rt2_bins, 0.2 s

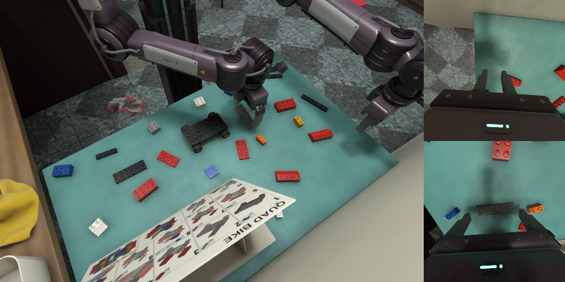R 312 31 43, 0 0 -100, 99 -11 0, 110. L 561 250 89, 0 0 -100, 0 -100 0, 31. Base. Camera 627 -283 644, -41 24 -88, 54 84 -2

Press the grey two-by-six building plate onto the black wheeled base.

0 129 128 123 128 128 128 0 128 128 128 128 128 128 184 128 128 128
